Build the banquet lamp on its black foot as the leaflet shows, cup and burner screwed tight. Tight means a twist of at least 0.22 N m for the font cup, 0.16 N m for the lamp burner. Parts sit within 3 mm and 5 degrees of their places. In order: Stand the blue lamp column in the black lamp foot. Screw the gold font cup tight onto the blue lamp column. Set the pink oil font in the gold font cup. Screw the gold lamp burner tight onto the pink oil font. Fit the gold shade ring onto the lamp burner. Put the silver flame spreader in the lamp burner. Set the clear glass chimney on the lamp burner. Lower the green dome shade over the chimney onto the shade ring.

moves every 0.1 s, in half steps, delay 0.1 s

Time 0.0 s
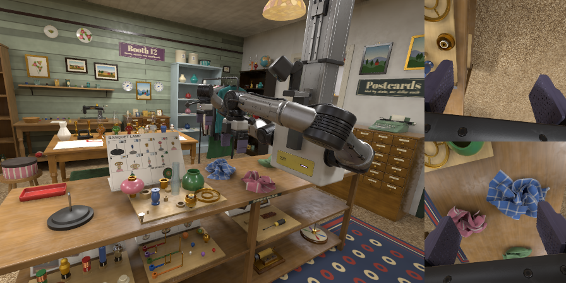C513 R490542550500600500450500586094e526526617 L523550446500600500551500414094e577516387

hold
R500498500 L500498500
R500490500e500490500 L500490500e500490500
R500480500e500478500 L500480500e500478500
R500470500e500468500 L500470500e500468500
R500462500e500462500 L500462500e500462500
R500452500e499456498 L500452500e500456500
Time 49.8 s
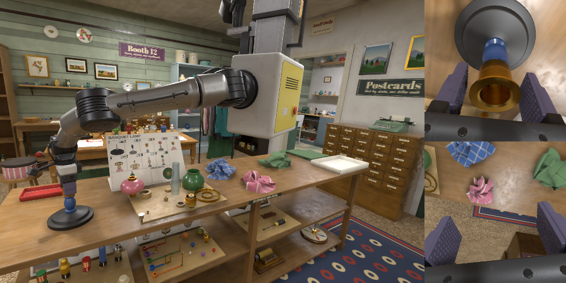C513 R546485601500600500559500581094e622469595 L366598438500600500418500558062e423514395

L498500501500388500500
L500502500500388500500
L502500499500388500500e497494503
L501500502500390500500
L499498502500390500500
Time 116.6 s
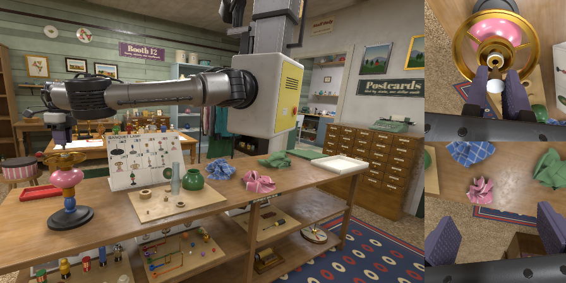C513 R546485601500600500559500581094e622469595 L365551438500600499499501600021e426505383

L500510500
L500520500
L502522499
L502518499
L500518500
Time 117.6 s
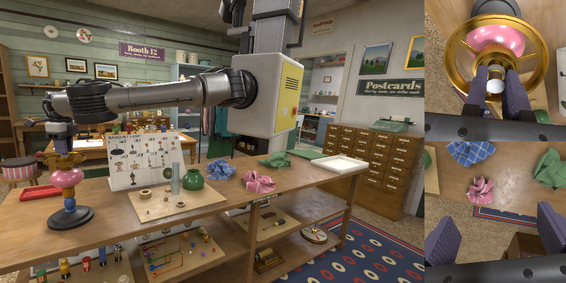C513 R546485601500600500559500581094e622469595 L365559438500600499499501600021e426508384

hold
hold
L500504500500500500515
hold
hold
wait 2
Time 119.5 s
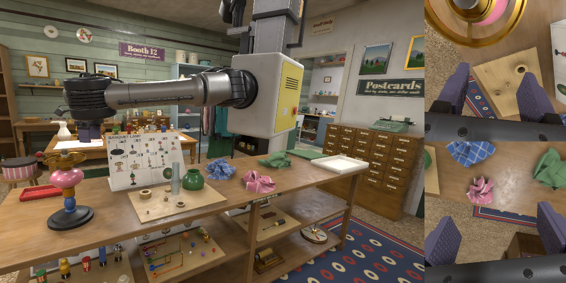C513 R546485601500600500559500581094e622469595 L389550453499600499499501600060e427505381

L591520558
L593526557
L593528557e490516530
L591528558e488516537
L589530559
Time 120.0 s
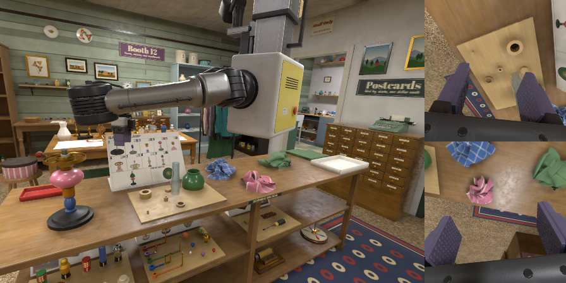C513 R546485601500600500559500581094e622468595 L414557468499600499499501600060e425510388

L590534556
L590534556
L588534555501500498500
L586536555
L586538555
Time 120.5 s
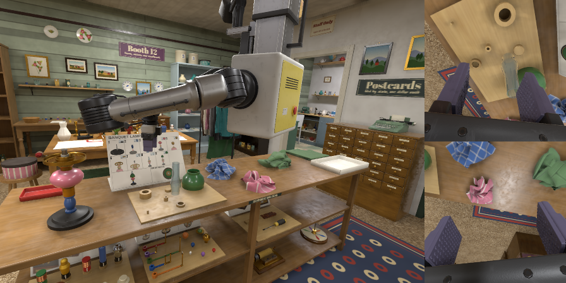C513 R546485601500600500559500581094e622469595 L438566483500600499499501600060e423519403

L587542553
L580542551
L572542543
L550536533
L531528518e506516527
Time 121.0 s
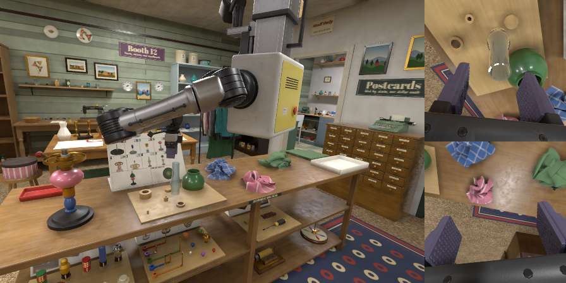C513 R546485601500600500559500581094e622469595 L457577496500600499499501600060e425530421

L512516507
hold
hold
hold
L501512502
L501526502
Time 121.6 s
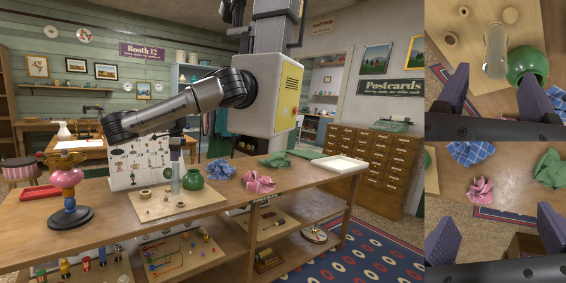C513 R546485601500600500559500581094e622469595 L459579497500600500499500600060e425532423

L502544501
L502554499
L500554500
L500546500502500501492
L500536500
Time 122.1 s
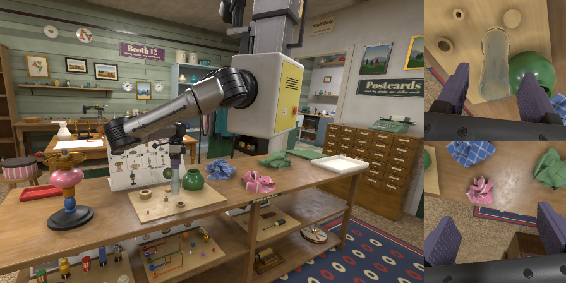C513 R546485601500600500559500581094e622469595 L459592497500600500499500600060e428537422

L500526500
L500512500
L500504500
hold
L500500500500500500492
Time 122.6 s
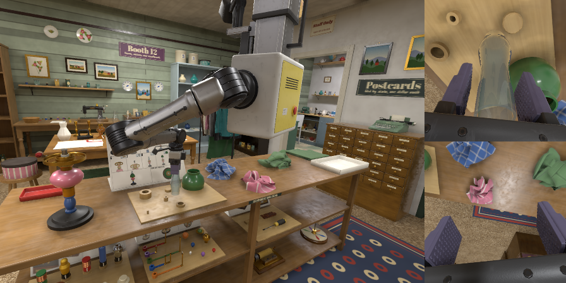C513 R546485601500600500559500581094e622469595 L459597497500600500499500600052e429539422

hold
L500500500500500500492
hold
L500500500500500500492
hold
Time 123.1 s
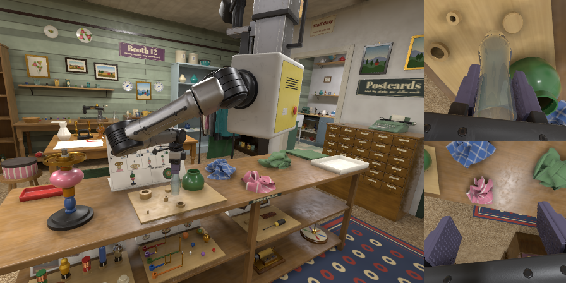C513 R546485601500600500559500581094e622469595 L459596497500600500499500600037e429539422

L500496500
L500480500
L495460497
L480436489
L464418479
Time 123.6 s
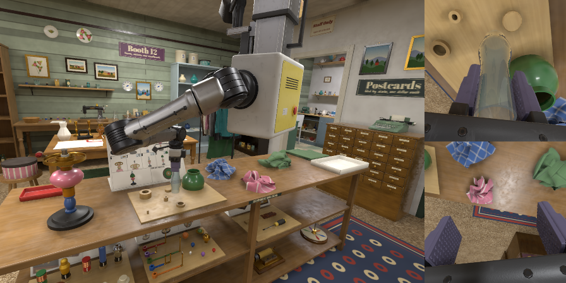C513 R546485601500600500559500581094e622469595 L459591497500600501499499600036e427535420

L448412468
L438416460
L433422458
L428426457
L425430454
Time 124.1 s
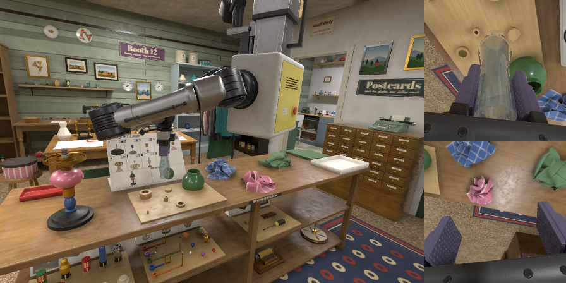C513 R546485601500600500559500581094e622469595 L443568487500600501499499600036e422520406

L423432452
L423436452
L422436451
L420438451
L420440451
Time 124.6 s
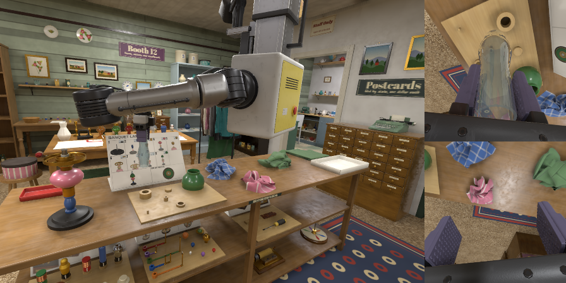C513 R546485601500600500559500581094e622469595 L422550474500600501499499600036e423508391

L418442450
L417442448e508464466
L417444448
L415446449
L415450449
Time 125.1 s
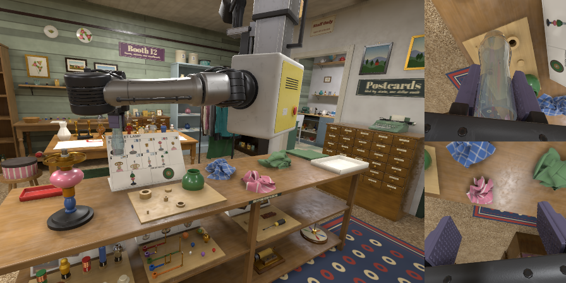C513 R546485601500600500559500581094e622469595 L400534460500600501499499600036e425500383

L415452447
L412454445
L412460445
L415472447
L420484451
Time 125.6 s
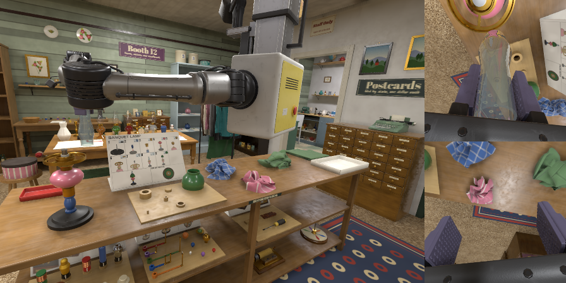C513 R546485601500600500559500581094e622469595 L376522445500600501499499600036e425496383

L441500466
L465512481e496496507
L485514492e500494500
Le500498500
hold
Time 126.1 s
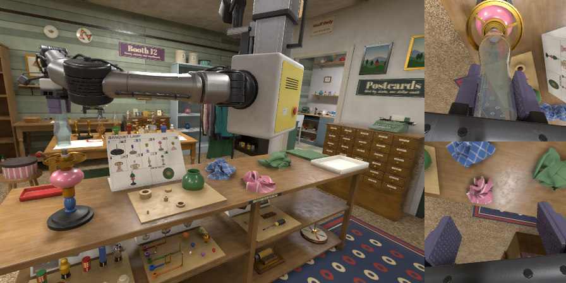C513 R546485601500600500559500581094e622469595 L365523439500600500499500600036e424495385

hold
L500516500
L500532500
L502538499
L500534500
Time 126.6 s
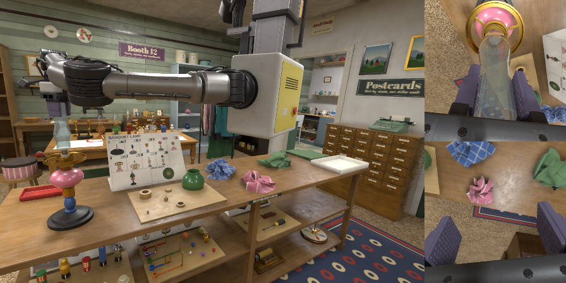C513 R546485601500600500559500581094e622469595 L365528438500600500499500600036e425497384

L500528500
L500522500
L500518500
L500518500
L500520500
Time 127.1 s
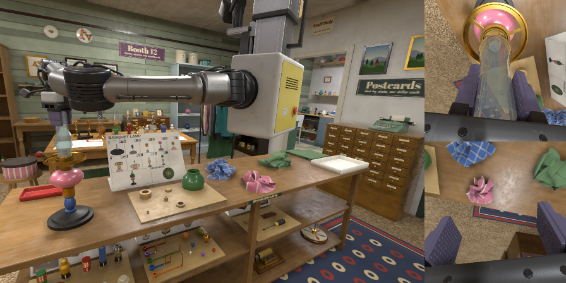C513 R546485601500600500559500581094e622469595 L365535438500600500499500600036e425500383

L500518500
L500512500
hold
hold
L501504502500500500515
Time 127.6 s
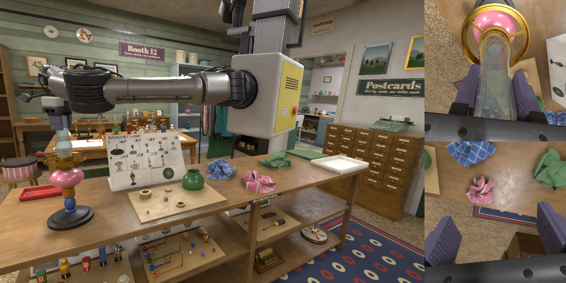C513 R546485601500600500559500581094e622469595 L365537438500600500499500600036e425501383

hold
hold
hold
hold
hold
hold
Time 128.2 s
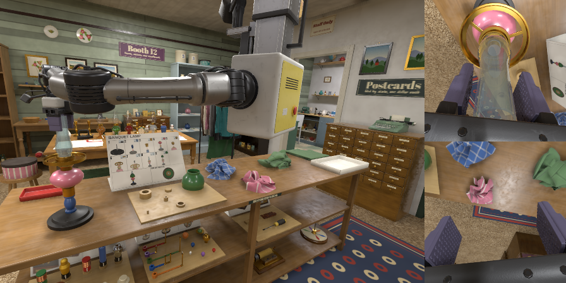C513 R546485601500600500559500581094e622469595 L366538439500600500499500600051e425501383

hold
L499482498
L499464498
L498450501
L501444502500500500540
L508444506500502500540
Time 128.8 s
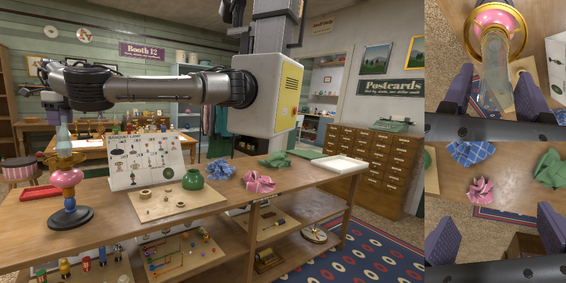C513 R546485601500600500559500581094e622469595 L365530439500600501499499600051e425498384

L520450511501502502540
L546466528503502503540e507488483
L572482543506504505540e511496476
L585502553509508508532e513506473
L590516554512510511500e514508471
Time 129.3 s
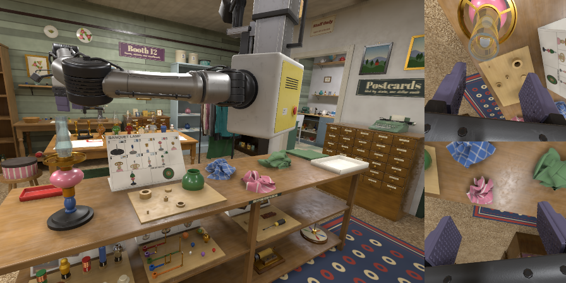C513 R546485601500600500559500581094e622469595 L375520444497600503502497600071e426495382

L590524554513514515500
L588530555513516517500
L584538556516516518500
L584542556517516520500
L583544554517516520500
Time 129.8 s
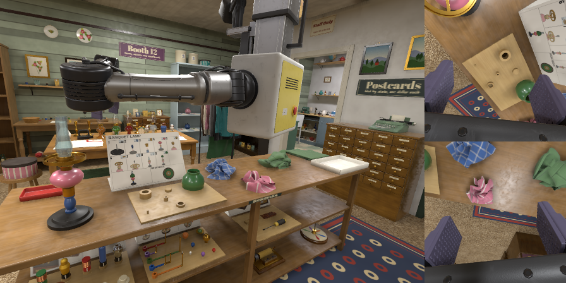C513 R546485601500600500559500581094e622469595 L400528460482597517517486598094e429500375

L581546553517516520500
L581550553515516523500
L578550551513516523500
L578552551513516523500
L578552549514516525500
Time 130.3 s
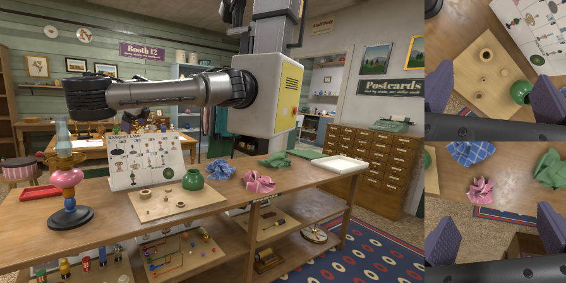C513 R546485601500600500559500581094e622469595 L420539473467589532533479592094e429506377

L578554549512514526500e487550552
L576556550512514526500
L574554551510514526500
L575556548510512526500
L575556548511512528500
